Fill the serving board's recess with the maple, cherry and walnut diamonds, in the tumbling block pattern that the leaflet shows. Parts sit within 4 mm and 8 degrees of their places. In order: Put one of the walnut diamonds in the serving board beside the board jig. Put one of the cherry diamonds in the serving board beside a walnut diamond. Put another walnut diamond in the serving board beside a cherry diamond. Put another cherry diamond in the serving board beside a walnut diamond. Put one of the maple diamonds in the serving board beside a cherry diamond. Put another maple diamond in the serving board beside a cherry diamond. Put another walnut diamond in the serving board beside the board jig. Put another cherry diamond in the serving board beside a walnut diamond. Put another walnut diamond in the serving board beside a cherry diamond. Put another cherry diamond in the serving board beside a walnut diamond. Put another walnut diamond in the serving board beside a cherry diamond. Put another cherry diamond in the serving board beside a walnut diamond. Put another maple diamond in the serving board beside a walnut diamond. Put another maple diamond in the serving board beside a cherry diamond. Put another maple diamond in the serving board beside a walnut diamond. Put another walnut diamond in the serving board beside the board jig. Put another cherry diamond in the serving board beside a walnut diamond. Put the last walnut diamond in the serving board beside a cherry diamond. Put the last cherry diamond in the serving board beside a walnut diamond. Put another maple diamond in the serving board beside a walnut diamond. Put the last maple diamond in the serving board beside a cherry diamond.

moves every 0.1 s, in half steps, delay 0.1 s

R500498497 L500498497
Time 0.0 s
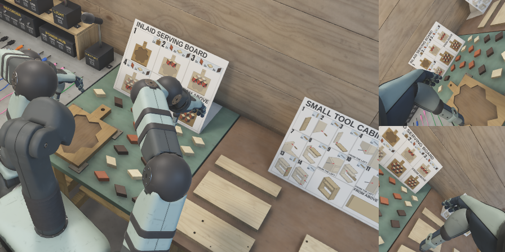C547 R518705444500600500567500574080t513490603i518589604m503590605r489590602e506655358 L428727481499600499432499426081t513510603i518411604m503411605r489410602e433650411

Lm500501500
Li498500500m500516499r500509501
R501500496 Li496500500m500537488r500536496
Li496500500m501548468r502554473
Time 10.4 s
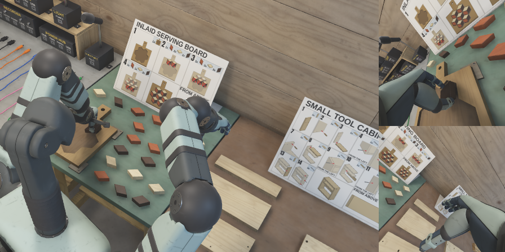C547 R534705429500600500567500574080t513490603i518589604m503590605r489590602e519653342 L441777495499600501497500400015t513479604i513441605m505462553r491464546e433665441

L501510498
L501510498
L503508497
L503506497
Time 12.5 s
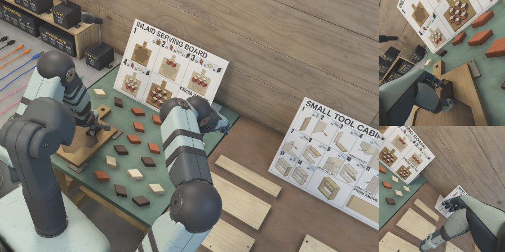C547 R534705429500600500567500574080t513490603i518589604m503590605r489590602e519653342 L441780495499600501497501400020t513482605i513438606m505462553r491464546e434668443

L500498497m500500505r500500505
Lt500501500m500500505r500501505
Lm500500504r500501504
L500498497m500501504r500501503
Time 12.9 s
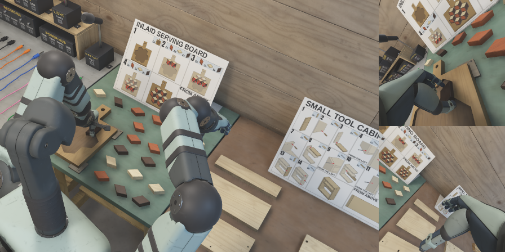C547 R534705429500600500567500574080t513490603i518589604m503590605r489590602e519653342 L441780495499600501497500400024t513486605i513435606m505463559r491465552e434667443

Lr500501502
hold
hold
L500480497r500500501
L506460500
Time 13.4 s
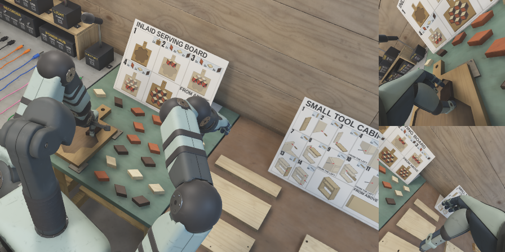C547 R534705429500600500567500574080t513490603i518589604m503590605r489590602e519653342 L441780495499600500497500400024t513486605i513435606m505464562r491466555e434667443

L534456510500506500500
L564464523500510500500
L588480535500512500500
L602494541500512500500
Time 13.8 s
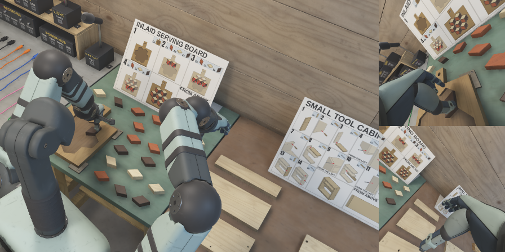C547 R534705429500600500567500574080t513490603i518589604m503590605r489590602e519653342 L450772498500600501493500400024t513486605i513435606m505464562r491466556e437665439

L606500542500512500500
L604502541500512500500
L603500539500510500500
L603500539501512498500
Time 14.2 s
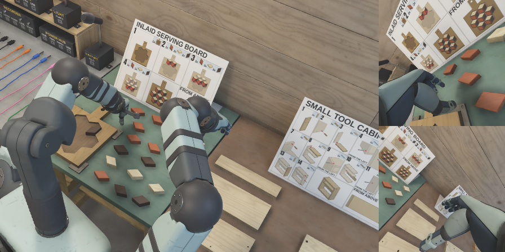C547 R534705429500600500567500574080t513490603i518589604m503590605r489590602e519653342 L473773508499600500484500401024t513486605i513435606m505464562r491466556e447673441

L601500538500512497500
L595502536500510497500
L573500528500508500500
L550500518501506498500
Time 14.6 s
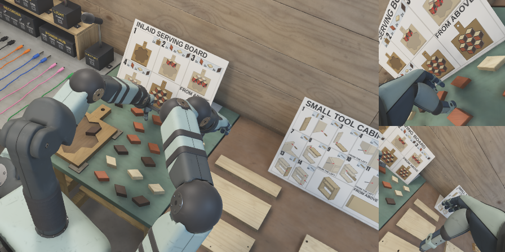C547 R534705429500600500567500574080t513490603i518589604m503590605r489590602e519653342 L493773516500600499477499403024t513486605i513435606m505464562r491466556e455683444

L525498508501504498500
L507498501
hold
hold
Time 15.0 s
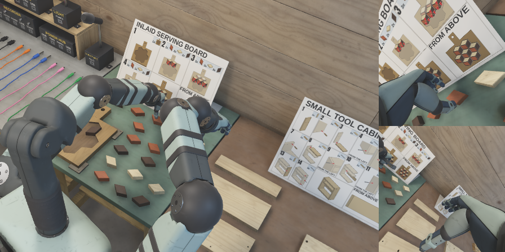C547 R534705429500600500567500574080t513490603i518589604m503590605r489590602e519653342 L498773517500600500475500403024t513486605i513435606m505464562r491466556e456686444

L498508499
L500520500
L499532502500498500500
L497538500
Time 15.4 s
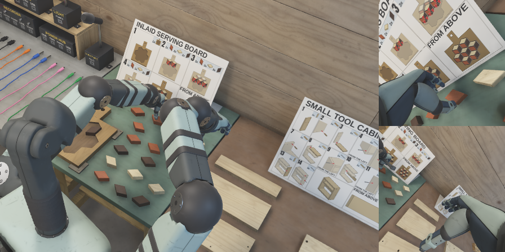C547 R534705429500600500567500574080t513490603i518589604m503590605r489590602e519653342 L498776518500600500475500403024t513486605i513435606m505464562r491466556e457688445

L498534499
L500526497
L500514497
hold
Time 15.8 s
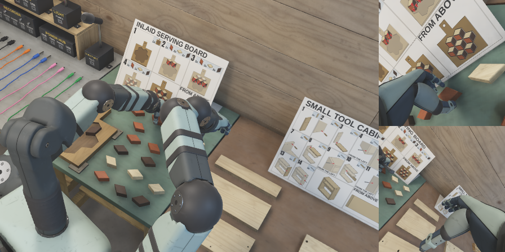C547 R534705429500600500567500574080t513490603i518589604m503590605r489590602e519653342 L498783518500600500476500403024t513486605i513435606m505464562r491466556e458692446

hold
hold
Lt500496500i500504500
L498496499t500495500i500506500
Lt500495500
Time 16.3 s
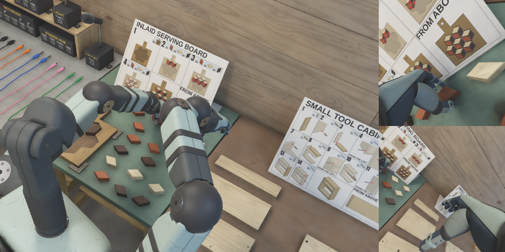C547 R534705429500600500567500574080t513490603i518589604m503590605r489590602e519653342 L498783518500600500476500403020t513484605i513438606m505464562r491466556e458692446

Lt500495500i500505500
Lt500498499i500504499
Lt500493498i500509498m500500499r500500499
Lt501488497i502514496m500500497r500500497
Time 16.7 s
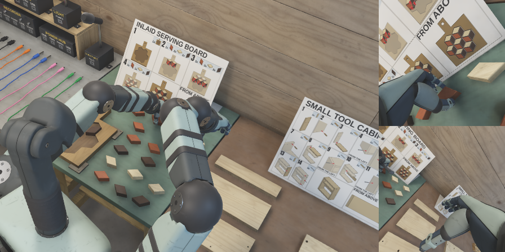C547 R534705429500600500567500574080t513490603i518589604m503590605r489590602e519653342 L498783518500600500476500403016t513482604i513442605m505464562r491466555e458692446

Lt501485497i502514496
L500488497m500500497
L500472497m500500497r500500498
L487454494502506501500r500500498
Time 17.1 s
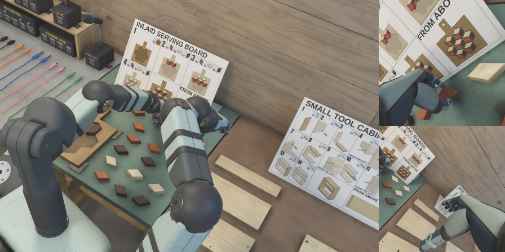C547 R534705429500600500567500574080t513490603i518589604m503590605r489590602e519653342 L498781518500600500476500403015t513481604i513443605m505464558r491466552e457691446

L462442486502518501500m500500497r500500498
L434450479500528500500
L411472472500534500500m500500497r500499498
L398492469500536500500
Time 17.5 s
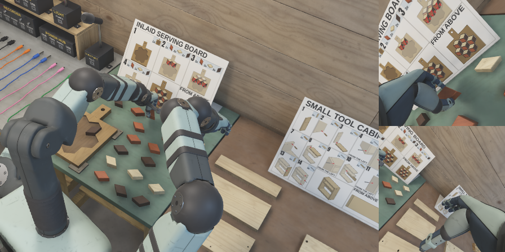C547 R534705429500600500567500574080t513490603i518589604m503590605r489590602e519653342 L486772514500600501458500409015t513481604i513443605m505464555r491466550e447677445

L395498467498536499500
L396500465498536499500m500499499r500499498e426472514
L396498465500536500500
L395496467500536500500
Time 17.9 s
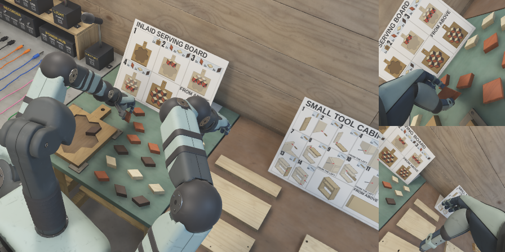C547 R534705429500600500567500574080t513490603i518589604m503590605r489590602e519653342 L464772508500600500436500423015t513481604i513443605m505463553r491464548e431670447

L396496468500536500500
L399498468502536501500
L402500467502536501500
L418504473499530502500
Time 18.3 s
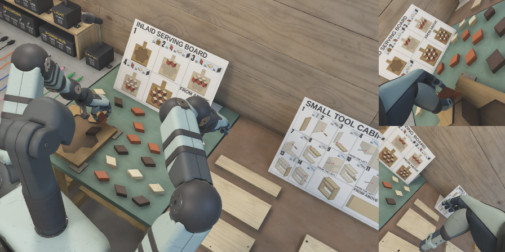C547 R534705429500600500567500574080t513490603i518589604m503590605r489590602e519653342 L443772502500600501418501443015t513481604i513443605m505463553r491464548e414668449

L443510481499522502500
L469512487500514500500
hold
hold
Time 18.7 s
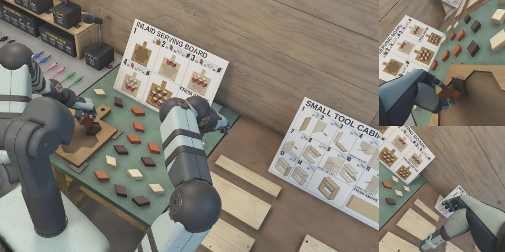C547 R534705429500600500567500574080t513490603i518589604m503590605r489590602e519653342 L435774499501600500412501452015t513481604i513443605m505463553r491464548e407670451

L501498498
hold
L498500496500500503500
L498504496
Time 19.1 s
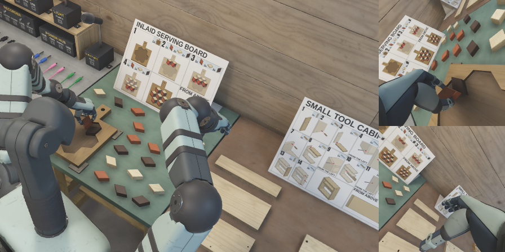C547 R534705429500600500567500574080t513490603i518589604m503590605r489590602e519653342 L435774499500600500412500452015t513481604i513443605m505463553r491464548e408670451

L498506496
L500508497
L501510496
L500510494
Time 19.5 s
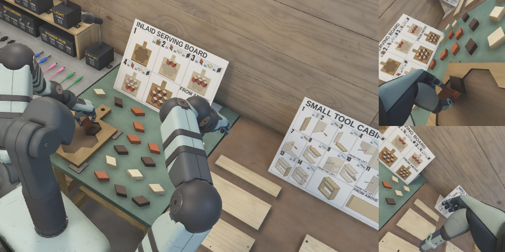C547 R534705429500600500567500574080t513490603i518589604m503590605r489590602e519653342 L435777499499600500412500452015t513481604i513443605m505463553r491464548e408671452

L498510496
L500510497
L500510497
L501508498
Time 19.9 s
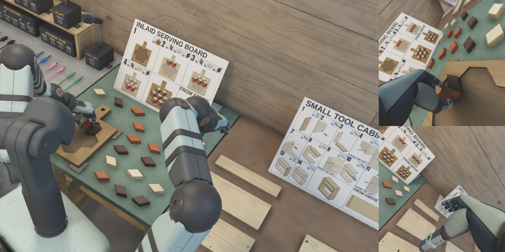C547 R534705429500600500567500574080t513490603i518589604m503590605r489590602e519653342 L434779499499600500412499452015t513481604i513443605m505463553r491464548e408673453

L501506498
L501506498t502486497m500499499r500499499
L500504497
hold
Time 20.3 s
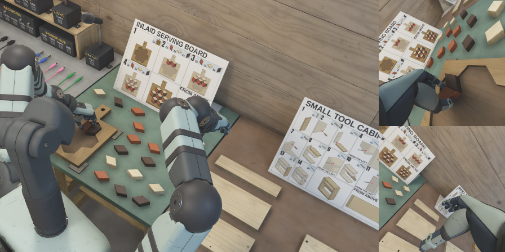C547 R534705429500600500567500574080t513490603i518589604m503590605r489590602e519653342 L434781499499600500412499452016t513481604i513443605m505462553r491464547e408674454

hold
Lt501488497i500510497
Lt500496499i500504499
Lt500501500i501500500
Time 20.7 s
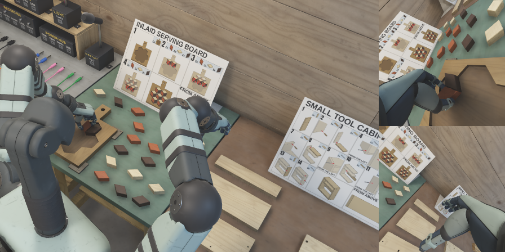C547 R534705429500600500567500574080t513490603i518589604m503590605r489590602e519653342 L434781499499600500412499452016t513481604i512442605m505462552r491463547e408674454

Li501500500
Lt500501500i501499500
Lt500501500i500499500
Lt500503500i500497500
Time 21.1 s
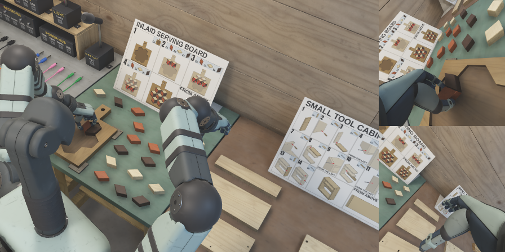C547 R534705429500600500567500574080t513490603i518589604m503590605r489590602e519653342 L434781499499600500412499452019t513483604i514440605m505462552r491463547e408674454

Lt500504500i500496500
Lm500500501r500501501
Lt500502500m500501504r500501504
Lm500500505
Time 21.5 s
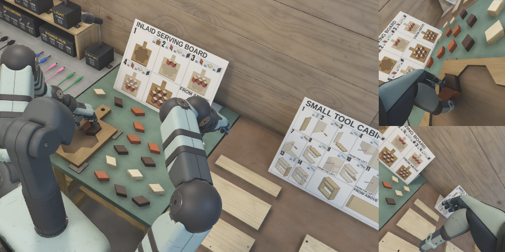C547 R534705429500600500567500574080t513490603i518589604m503590605r489590602e519653342 L434781499499600500412500452024t513486604i514436605m505462553r491464548e408674454

Li499499500m500500505r500501504
Lm500500505r500501504
Lm500501504r500501504
Lm500501504r500501504
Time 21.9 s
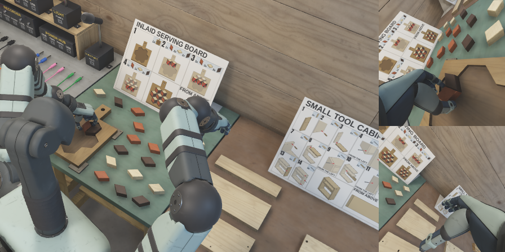C547 R534705429500600500567500574080t513490603i518589604m503590605r489590602e519653342 L434781499499600500412500452025t513486604i513436605m505463560r491465553e408674454

hold
L500486497
L504470495
L518458484500498500500
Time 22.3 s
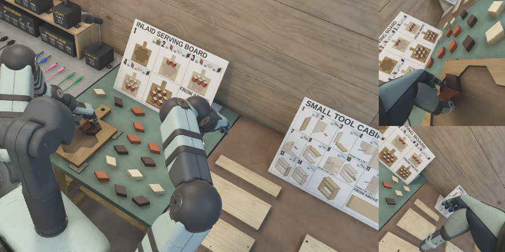C547 R534705429500600500567500574080t513490603i518589604m503590605r489590602e519653342 L435778499499600500412500452024t513486604i513436605m505463562r491466556e408672453

L537456474500494500500
L559470461500494500500
L575490451500494500500
L583502447500494500500
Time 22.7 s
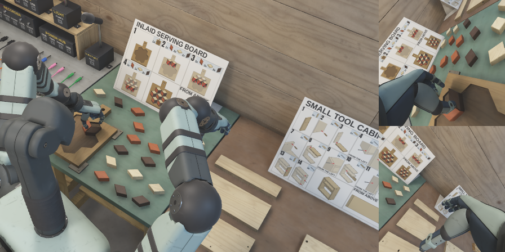C547 R534705429500600500567500574080t513490603i518589604m503590605r489590602e519653342 L446772491499600500414500449025t513486604i513436605m505463562r491466556e416665446

L583504447500494500500
L578502448500494500500
L571500453500494500500
L556500461500494500500
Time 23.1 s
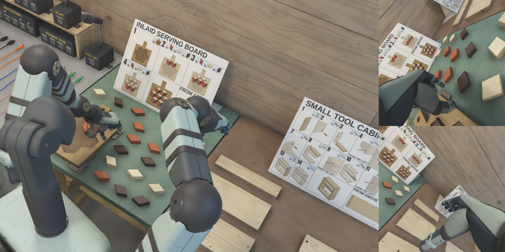C547 R534705429500600500567500574080t513490603i518589604m503590605r489590602e519653342 L462773481499600500417499445025t513486604i513436605m505463562r491466556e429663441

L539500472
L520500485
hold
hold
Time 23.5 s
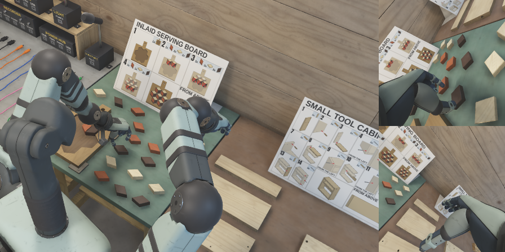C547 R534705429500600500567500574080t513490603i518589604m503590605r489590602e519653342 L468773478499600500418499443025t513486604i513436605m505463562r491466556e433663438

hold
L500508497
L501520496500500497500
L503532497500498497500
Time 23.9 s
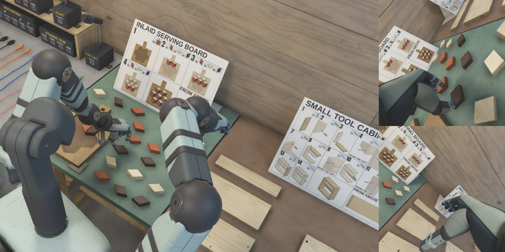C547 R534705429500600500567500574080t513490603i518589604m503590605r489590602e519653342 L468775477500600500417500444025t513486604i513436605m505463562r491466556e434664440

L501540498
L498536499
L498526499
L500514497
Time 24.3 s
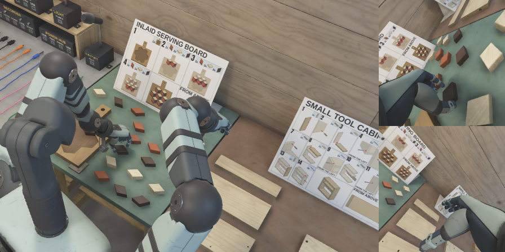C547 R534705429500600500567500574080t513490603i518589604m503590605r489590602e519653342 L468783478500600500418500443025t513486604i513436605m505463562r491466556e435670445

hold
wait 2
Lt500498500i500502500
Lt500495500i500505500
hold
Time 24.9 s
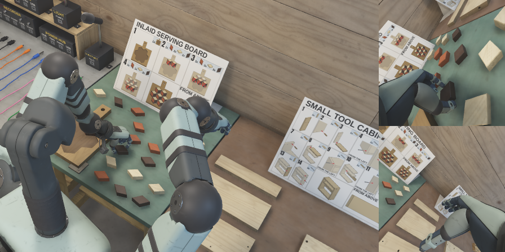C547 R534705429500600500567500574080t513490603i518589604m503590605r489590602e519653342 L468784478500600500418500443022t513485605i513437605m505463562r491466556e436670446

Lt500495500i500505500
Lt500496500i500504500
Lt499499500i500502500
Lt500494499i501507499m500500499r500500499
Lt501488497i502512497m500500497r500500497
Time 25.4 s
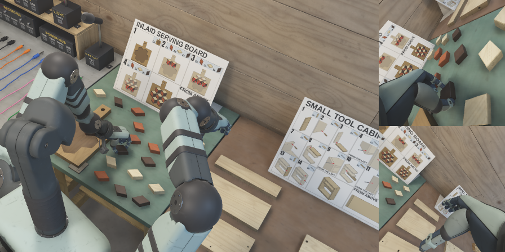C547 R534705429500600500567500574080t513490603i518589604m503590605r489590602e519653342 L468784478500600500418500443017t513481605i513441606m505463562r491466555e436670446

L498496499t501486496i502514496
L498482499t501485496i502515496m500500497
L498464499500498500500m500500497r500500498
L492450501500488500500r500500498
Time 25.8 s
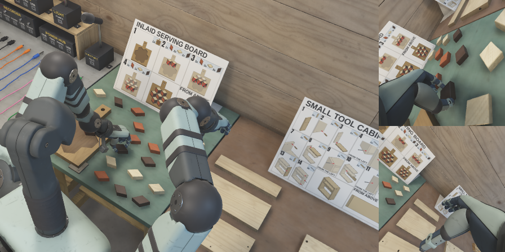C547 R534705429500600500567500574080t513490603i518589604m503590605r489590602e519653342 L468780478500600500418500442015t513480604i513442605m505463558r491466552e435668443

L481446507500478500500m500500497r500500498
L466460519500470500500
L451478530500466500500i501514496m500500498r500499498
L442492535500464500500m500500498
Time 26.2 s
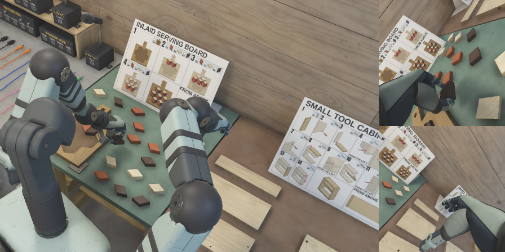C547 R534705429500600500567500574080t513490603i518589604m503590605r489590602e519653342 L461772482500600500431500427015t513480604i513442605m505463555r491466550e432661437

L439498538500464500500
L439498535500464500500t502486497m500499498r500499498
L440498534502464501500
L440498534502464501500
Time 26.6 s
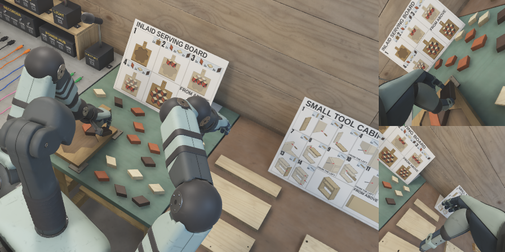C547 R534705429500600500567500574080t513490603i518589604m503590605r489590602e519653342 L449772490500600500453500412016t513480604i512442605m506462553r491464548e430661438

L442498535500464500500
L441498536500464500500
L442498535500466500500
L443500533500466500500
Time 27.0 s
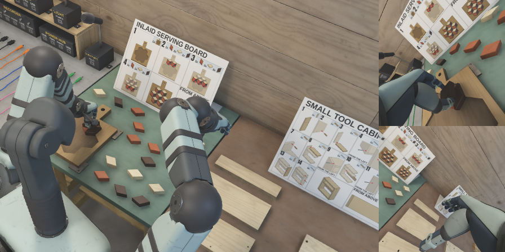C547 R534705429500600500567500574080t513490603i518589604m503590605r489590602e519653342 L437772498501600500477500403016t514480604i512442605m505462553r491464548e428662440

L447502529502468501500
L462508520502476501500
L478512510500484500500
L491508505500490500500
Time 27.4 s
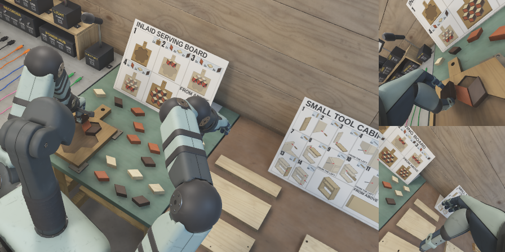C547 R534705429500600500567500574080t513490603i518589604m503590605r489590602e519653342 L428774503500600500496500400016t514480604i512442605m505462553r491464548e428665443

Lt500485496r500499499
hold
hold
hold
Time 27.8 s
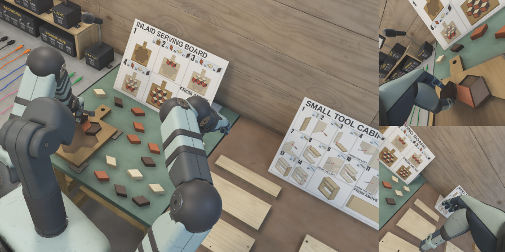C547 R534705429500600500567500574080t513490603i518589604m503590605r489590602e519653342 L428774504500600500498500400015t513480604i512442605m505462553r491463547e429665443

hold
L500500497502502501500
L498504496500504503500
L498508496
L500510497
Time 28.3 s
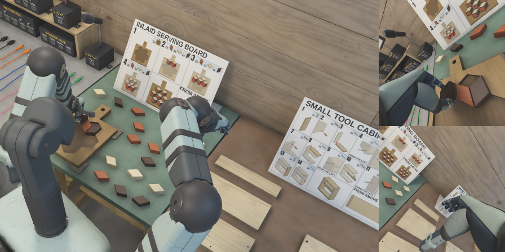C547 R534705429500600500567500574080t513490603i518589604m503590605r489590602e519653342 L428775503499600500496500400015t513480604i512442605m505462553r491463547e429666444

L503510497
L501510496
L500510497
L500510497
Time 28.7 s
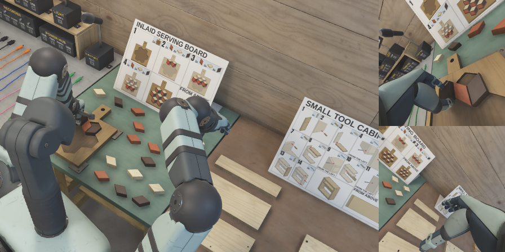C547 R534705429500600500567500574080t513490603i518589604m503590605r489590602e519653342 L428778503499600500496500400015t513480604i512442605m505462553r491463547e429668446

L501508498
L501506498
L501506498
L501506498
